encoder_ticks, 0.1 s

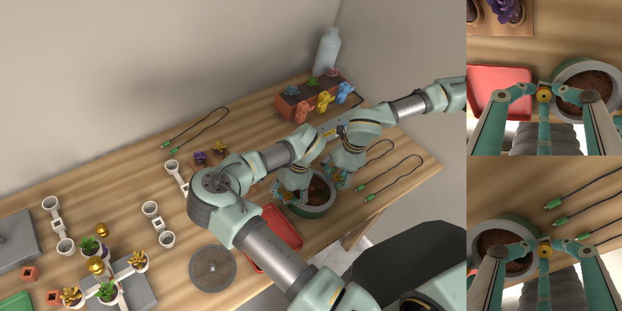R joints 95 24 -108 105 -115 87 14, 463 -79 76, 0 0 -100, -75 -66 0, 31, tips 0 -23 147, 20 12 146, -20 11 146. L joints 91 26 -102 105 -121 94 3, 467 88 76, 0 0 -100, 67 -74 0, 31, tips 0 23 147, 20 -12 147, -20 -12 146. Torso joints 368. Base. Camera 94 461 918, 54 -27 -80, -41 -91 3
3133,2318,816,3246,742,3035,2206,31,0,-23,147,20,12,146,-20,11,146,3080,2345,892,3245,672,3118,2085,31,0,23,147,20,-12,147,-20,-12,146,368,0,0,2048

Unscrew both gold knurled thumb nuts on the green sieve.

3102,2326,860,3247,698,3086,2569,31,0,-23,147,20,12,146,-21,11,146,3117,2336,840,3244,717,3064,1722,31,0,22,147,20,-11,147,-20,-11,146,368,0,0,2048
